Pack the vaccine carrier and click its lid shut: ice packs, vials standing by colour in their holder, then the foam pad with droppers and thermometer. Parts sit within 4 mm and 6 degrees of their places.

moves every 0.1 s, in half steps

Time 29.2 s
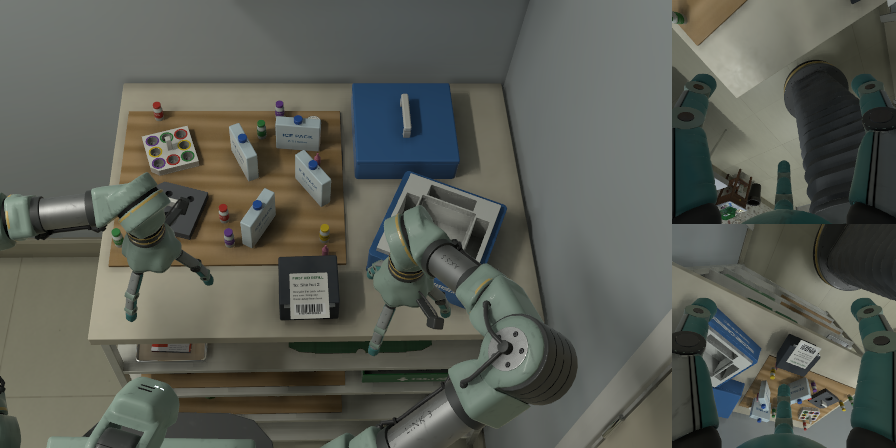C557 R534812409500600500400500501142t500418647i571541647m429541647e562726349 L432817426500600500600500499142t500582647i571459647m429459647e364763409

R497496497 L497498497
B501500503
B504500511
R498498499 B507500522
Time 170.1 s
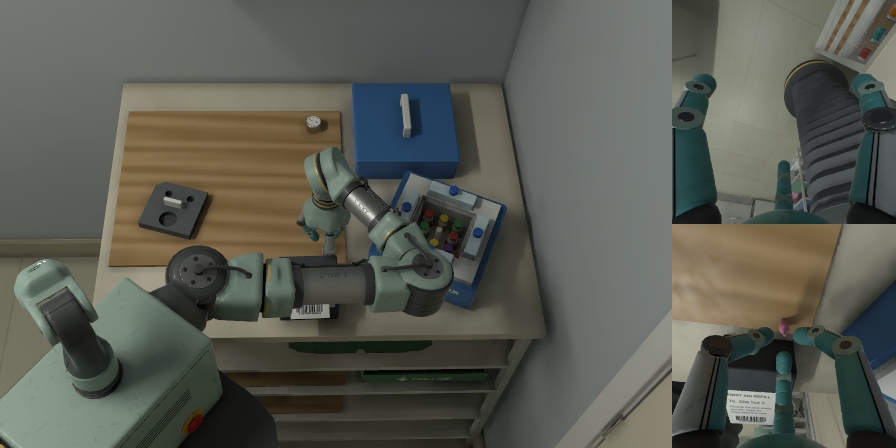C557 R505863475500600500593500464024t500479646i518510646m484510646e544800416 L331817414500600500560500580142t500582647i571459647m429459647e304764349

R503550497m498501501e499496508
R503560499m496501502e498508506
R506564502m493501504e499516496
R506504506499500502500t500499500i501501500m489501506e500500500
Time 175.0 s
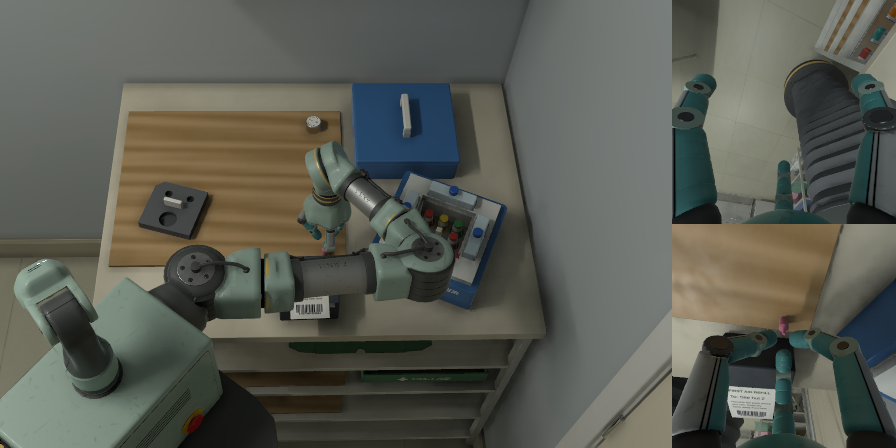C557 R505861475500600497593499464012t500484644i511507643m489506643e544793419 L331817414500600500560500580142t500582647i571459647m429459647e304764349

R501496498t500495503i507504504m493505504
hold
Rm490506505
hold
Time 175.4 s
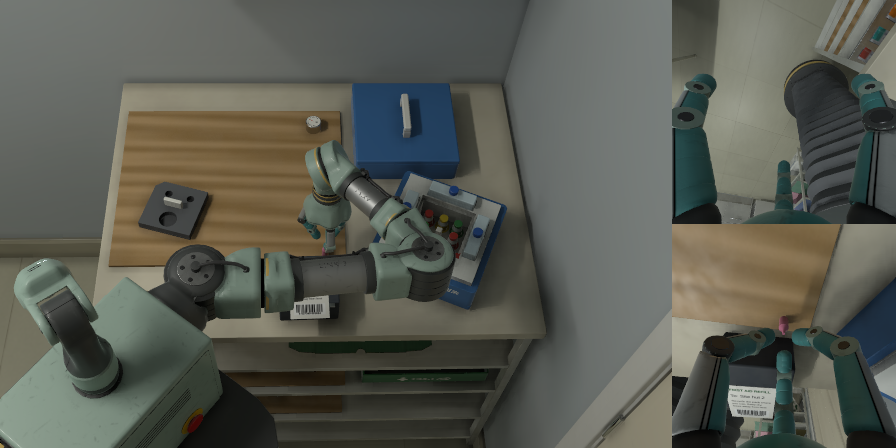C557 R505861475500600497593499464023t500480646i517510646m484510646e544792419 L331817414500600500560500580142t500582647i571459647m429459647e304764349

R500500494504500499500
R501504492507500498500
R501512492506500500500
R500520494
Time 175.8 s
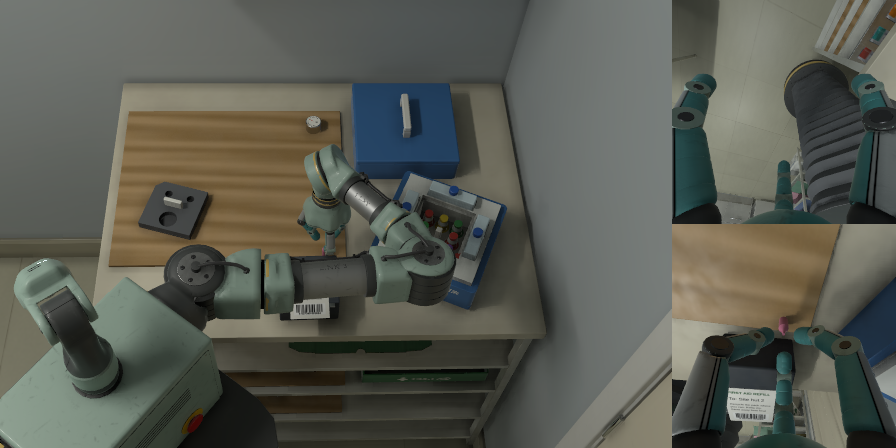C557 R505862475501600500594499465025t500479647i518510647m482511647e544793417 L331817414500600500560500580142t500582647i571459647m429459647e304764349

R501534496502500501500
R501548496
R503558499m496500502e499520502
R504564501m493500503e497522501
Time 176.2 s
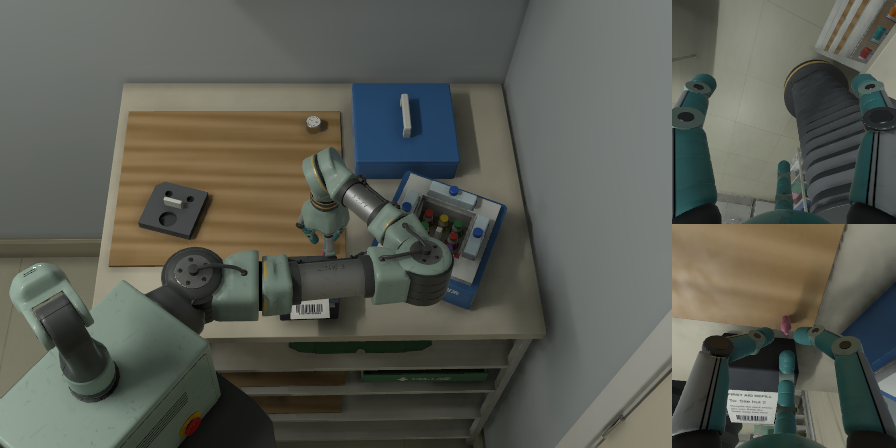C557 R505863474501600498593498465022t500479647i518510647m490511642e544793419 L330817413500600500560500580142t500582647i571459647m429459647e304764349

R506502506499500502500m490501505e501500498
Rm486498508e503508486
Rm484498508
Rm490498504
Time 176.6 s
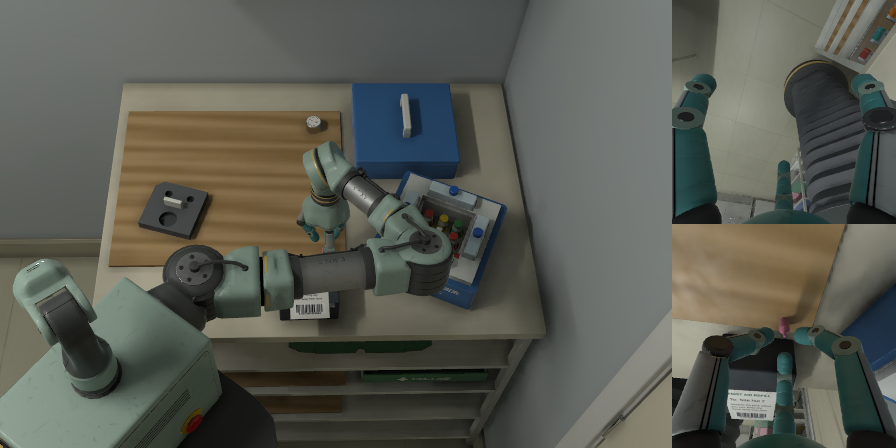C557 R505863475501600494594497465027t500479647i518510647m480511647e544792421 L331818415500600499560500580142t500582647i571459647m429459647e305764350

hold
R499504491
R500502494
hold
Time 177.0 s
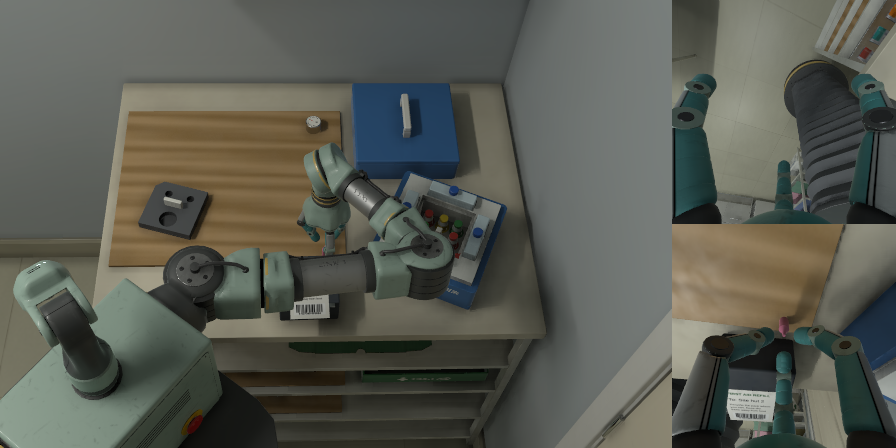C557 R505863475501600496594498465026t500479647i518510647m482510648e544792420 L331817414500600500560500580142t500582647i571459647m429459647e304764349

R501500498m493500501
R501498496
R501496496
hold
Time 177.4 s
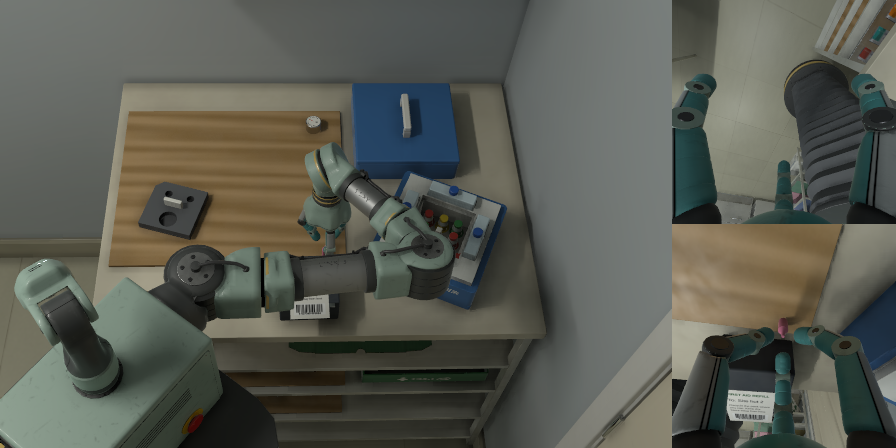C557 R506863475500600497594498465027t500479647i518510647m480510648e544792419 L331817414500600500560500580142t500582647i571459647m429459647e304764349

R499492496m496501500
R499486496
Rm497501500
Rm501501500
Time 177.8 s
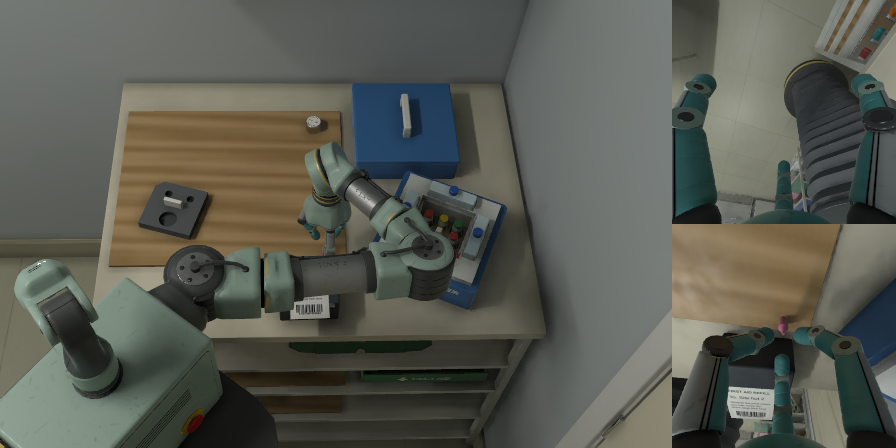C557 R506861475500600497594499465029t500479647i518510647m477510648e544791419 L331817414500600500560500580142t500582647i571459647m429459647e304764349

R501496498m504500499
hold
Rm503500499
hold
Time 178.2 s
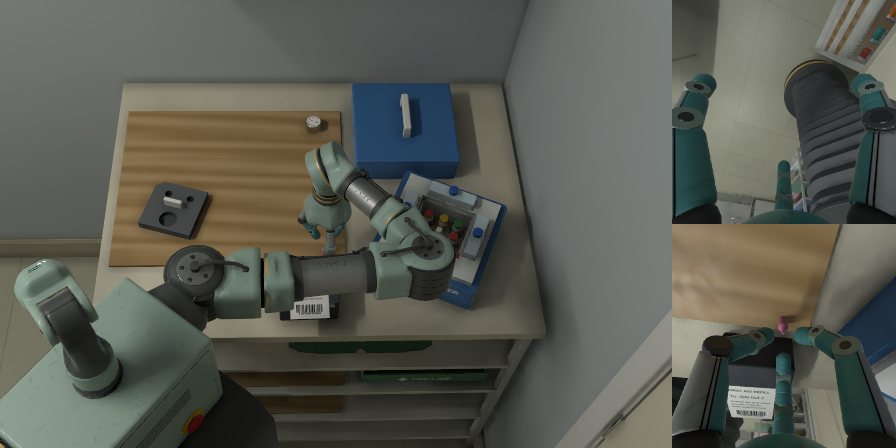C557 R506861475500600497593499465027t500479647i518510647m481511647e544791419 L331817414500600500560500580142t500582647i571459647m429459647e304764349

R499500496504500499500
R498504493506500500500
R498512493506500500500
R500518494
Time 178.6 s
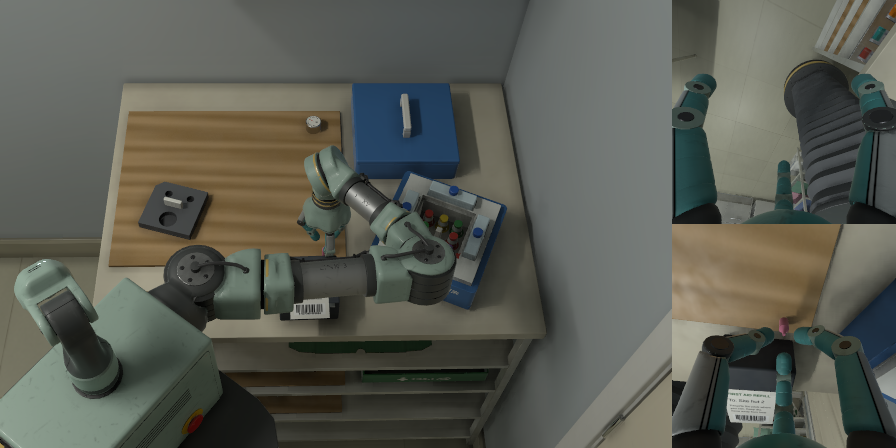C557 R505862475500600500593500465026t500479647i518510647m482510646e544792417 L331817414500600500560500580142t500582647i571459647m429459647e304764349

R501530496
R501546496
R503556499
R504564499m495500504e497524501
